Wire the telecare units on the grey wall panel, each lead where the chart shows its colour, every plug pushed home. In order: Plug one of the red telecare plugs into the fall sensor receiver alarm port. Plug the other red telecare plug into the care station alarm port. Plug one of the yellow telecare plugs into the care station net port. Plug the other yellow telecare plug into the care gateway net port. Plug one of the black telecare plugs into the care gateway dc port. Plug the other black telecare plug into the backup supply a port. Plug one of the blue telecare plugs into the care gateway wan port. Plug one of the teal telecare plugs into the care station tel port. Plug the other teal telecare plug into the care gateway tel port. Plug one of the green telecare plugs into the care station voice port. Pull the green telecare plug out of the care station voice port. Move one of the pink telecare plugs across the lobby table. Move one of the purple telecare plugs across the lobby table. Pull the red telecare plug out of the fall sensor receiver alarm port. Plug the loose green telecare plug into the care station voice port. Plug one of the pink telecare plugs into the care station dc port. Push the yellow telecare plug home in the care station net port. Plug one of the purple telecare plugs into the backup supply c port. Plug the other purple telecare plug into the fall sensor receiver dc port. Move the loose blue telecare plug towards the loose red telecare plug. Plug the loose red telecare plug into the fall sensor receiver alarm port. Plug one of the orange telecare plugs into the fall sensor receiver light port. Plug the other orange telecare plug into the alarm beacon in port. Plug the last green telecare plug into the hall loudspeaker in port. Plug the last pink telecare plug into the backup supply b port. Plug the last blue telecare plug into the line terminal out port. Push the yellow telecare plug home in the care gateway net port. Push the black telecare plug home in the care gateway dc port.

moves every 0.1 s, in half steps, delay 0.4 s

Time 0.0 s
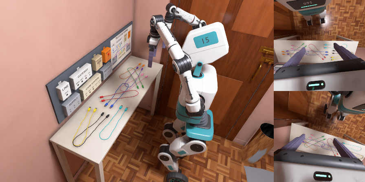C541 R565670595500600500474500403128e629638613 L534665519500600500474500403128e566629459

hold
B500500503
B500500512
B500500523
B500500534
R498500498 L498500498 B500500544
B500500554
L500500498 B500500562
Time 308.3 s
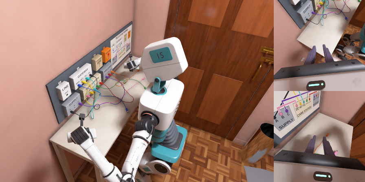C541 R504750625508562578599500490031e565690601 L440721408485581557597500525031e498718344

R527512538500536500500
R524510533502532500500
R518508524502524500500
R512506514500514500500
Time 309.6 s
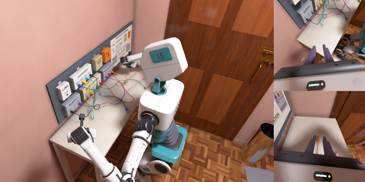C541 R514755640544561566583500445031e557694600 L440720408485581557597500525031e498718344

R516558525
R508556512500500502500e494514501
R503540505
R500522502
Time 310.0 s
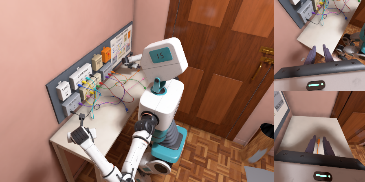C541 R519763647544561566583500445031e560698601 L440720408485581557597500525031e498718344

hold
R500504498
R500500498500500500469
R500500500
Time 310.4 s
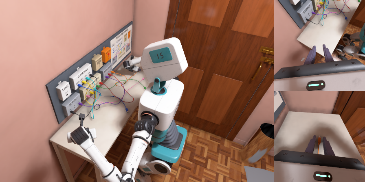C541 R520772648543562566583501444031e559700601 L440720408485581557597500525031e498718344

hold
hold
hold
hold
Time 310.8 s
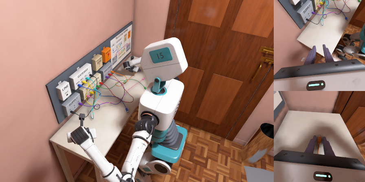C541 R520773648543562566583501445018e559700601 L440720408485581557597500525031e498718344

hold
hold
hold
R500488500
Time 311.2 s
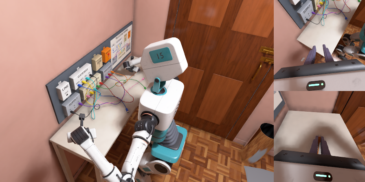C541 R520773648543562566583501445012e559700601 L440720408485581557597500525031e498718344

R500474500
R497456495500496500500
R492446490500492500500
R483444481500484500500
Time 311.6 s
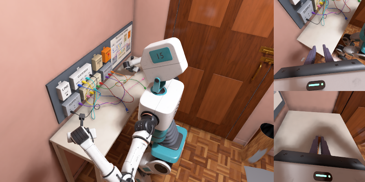C541 R520773648543562566583500445012e559700601 L440720408485581557597500525031e498718344

R473450468500474498500
R467454461500468498500
R465458459500466500500
R463460456500464500500
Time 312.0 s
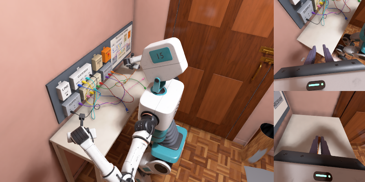C541 R518762647540562568586501449012e562697601 L440720408485581557597500525031e498718344

R463460456500464500500e521482498
R463460456500464500500e521480498
R463460456498464500500
R463460456498464500500
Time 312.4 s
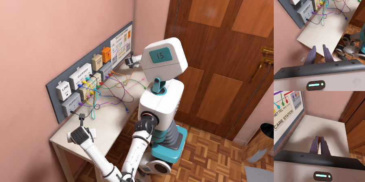C541 R510751637519562576597501475012e568693601 L440720408485581557597500525031e498718344

R463460456500464500500
R463460456500462500500
R463460456500462500500
R462460454500464500500
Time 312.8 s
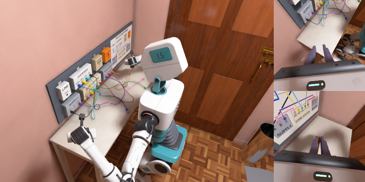C541 R502742627497562578600500503012e573690601 L440720408485581557597500525031e498718344

R462460454500464500500
R463460456500462500500e523492496
R464460454500462500500
R462460454500464500500
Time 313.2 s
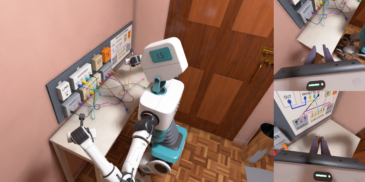C541 R493733617475562575595500531012e577688601 L440720408485581557597500525031e498718344

R462460454500464500500
R464458454498462502500
R464458454498462502500
R464460454500464500500
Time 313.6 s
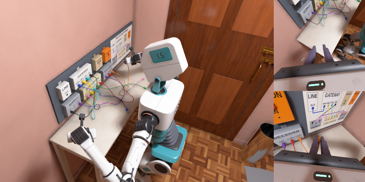C541 R486725608457561566584500554012e580687600 L440720408485581557597500525031e498718344

R464462454500464500500e507492497
R461462458500464502500e505492497
R460466466500468502500e496490497
R455478481500478500500
